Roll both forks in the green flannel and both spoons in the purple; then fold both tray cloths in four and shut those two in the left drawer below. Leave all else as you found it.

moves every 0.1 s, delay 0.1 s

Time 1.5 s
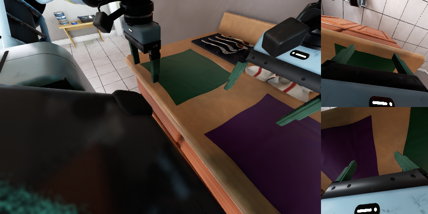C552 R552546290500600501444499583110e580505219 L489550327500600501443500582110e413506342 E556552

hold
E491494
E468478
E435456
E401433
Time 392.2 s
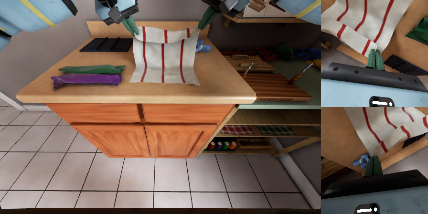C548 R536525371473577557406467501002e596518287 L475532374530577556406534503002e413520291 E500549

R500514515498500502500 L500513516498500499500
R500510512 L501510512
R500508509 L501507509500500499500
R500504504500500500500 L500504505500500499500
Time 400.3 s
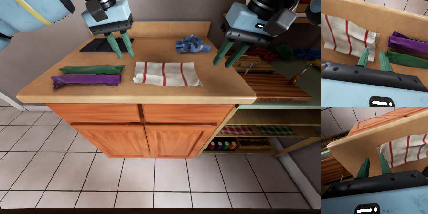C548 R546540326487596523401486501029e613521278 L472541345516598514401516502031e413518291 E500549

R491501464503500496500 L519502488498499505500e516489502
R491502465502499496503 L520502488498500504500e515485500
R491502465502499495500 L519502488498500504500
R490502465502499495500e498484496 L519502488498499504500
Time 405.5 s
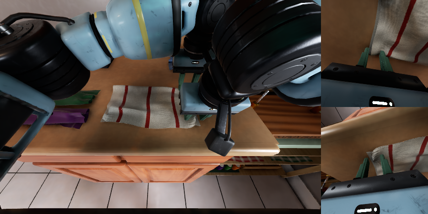C548 R524561295499595531400499500032e601518285 L523562328502600509400502500031e453521294 E500549

hold
hold
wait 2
L501499499
hold
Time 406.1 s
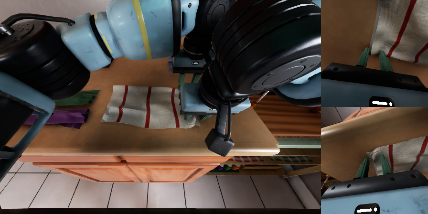C548 R524561295499595531400499500032e601517285 L523562328502600509400502500031e453521294 E500549

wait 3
R500501501 L500501500
L500503500
L500504501
R500501500 L500503501
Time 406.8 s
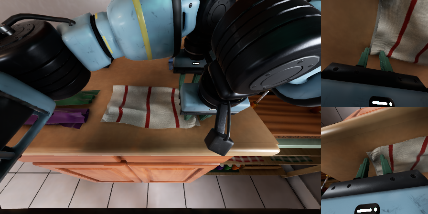C548 R524561295499595531400499500032e601518285 L523563328502600509400502500031e453521294 E500549

R500502500 L500503500
L500503500
hold
L500502500
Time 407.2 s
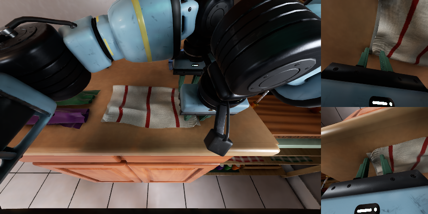C548 R524562296499595531400499500032e601518285 L523563328502600509400502500031e453521294 E500549

hold
hold
R500501501
L500503500
hold
R500502501
hold
R500502501500500500497
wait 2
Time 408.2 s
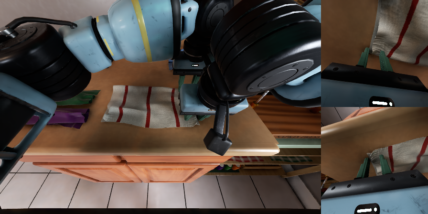C548 R524562296499595531400499500029e601518285 L523563328502600509400502500031e453521294 E500549

hold
hold
R500502500500500500495 L500503500500500500495
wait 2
R501503501
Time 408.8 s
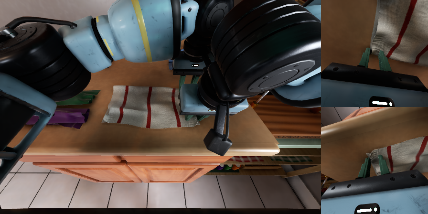C548 R524562296498595531400498500025e601518285 L523563328502600509400502500026e453521294 E500549

R501503501499500499496 L500503501500500500495
hold
R500502500500500499495 L501503501500500500495
hold
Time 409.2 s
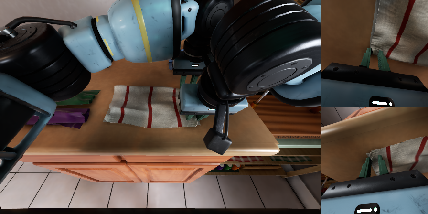C548 R523562296499595531400499500016e601518285 L523563328502600509400502500017e453521294 E500549

R501503501
hold
R501503500500500500496 L500504500499500500495
hold
R501502500499500500497 L500503501500500500496
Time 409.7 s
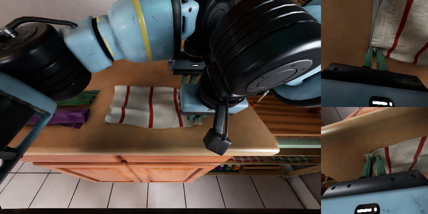C548 R523562296499595532400499500012e601518285 L523563328502600509400502500013e453522294 E500549

hold
R500503501500500499497 L500504501500500500497
L500503500
R500503500500499500504 L500503500500500500504
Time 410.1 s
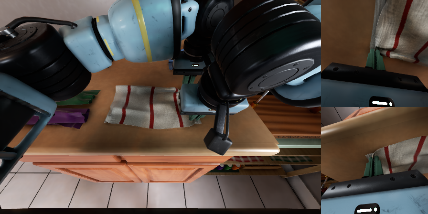C548 R524562296499595531400499500003e601518285 L523563329502600509400502500003e453522294 E500549

hold
R500500501500500500500 L500500501
hold
hold
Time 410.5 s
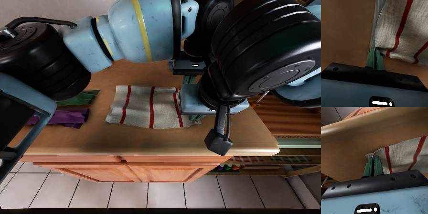C548 R524561296499595532400499499005e601518285 L523563328502600509400502500004e453521294 E500549

hold
L500501500
hold
R500499500 L500499500
R500498499499500501510 L499498500500500501511
R499497499 L499497500500500502500
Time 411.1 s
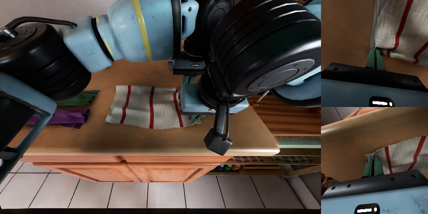C548 R524561296499595531400499499006e601518285 L523563328502600509400502500004e453521294 E500549

R499497500500501502516 L498497500500500502523
R498499500500501502500 L498498500
L497500500500499501500
R499501500 L498502500
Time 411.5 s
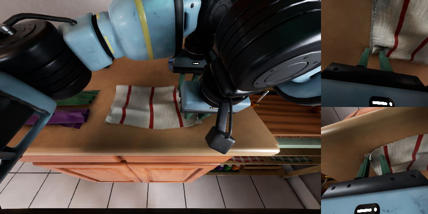C548 R523561296497595531400496500029e601518285 L522562328500600509400500500029e453520293 E500549

R499502500
hold
hold
hold
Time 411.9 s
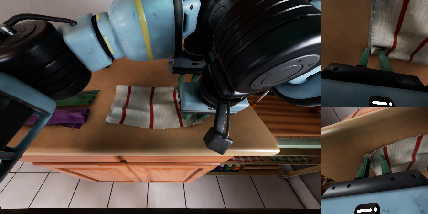C548 R523561296497595531400496500029e601519285 L522563328499600509400499499029e453521293 E500549

L500501500
R500501500 L500502500
R500502501 L500504501
R500502501 L500504501
R500502501 L500504500
